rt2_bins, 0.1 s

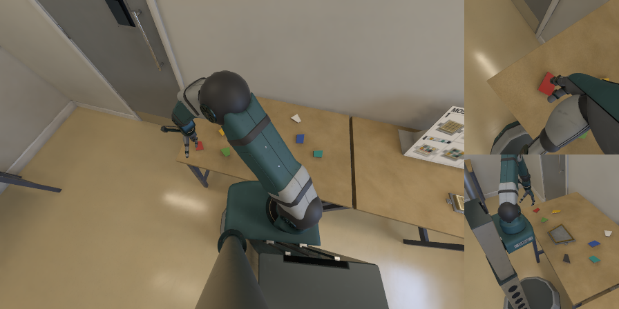R 328 423 127, -60 0 -80, 80 0 -60, 96, tips 15 -12 123, 25 135 106, 4 108 125. Base. Head 5 66. Camera 0 179 849, 41 4 -91, 9 -100 0

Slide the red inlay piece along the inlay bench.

0 130 135 124 127 129 103 0 128 128 128 128 128 128 128 128 128 128 128 128 128 128
